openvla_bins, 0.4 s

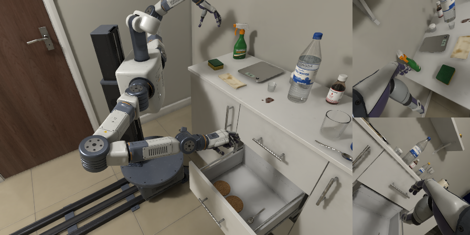R 225 124 944, 63 55 55, 71 -70 -10, 64, tips 15 7 124, 24 86 125, 7 86 125, -10 40 66, -21 39 59. L 204 -571 1360, 6 78 62, -99 -3 14, 96, tips 15 12 123, 21 -106 124, 4 -106 125, -13 -107 122, -28 -104 102. Base. Camera 1113, -6 -78 -62

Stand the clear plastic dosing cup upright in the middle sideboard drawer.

167 61 135 125 109 133 168 128 128 128 128 128 128 128 128 128 128 128 128 128 128 128 128 128 128 128 128 128 255 128 128 128 128 128 128 128 128 128 128 128 128 128 128 128 128 128 128
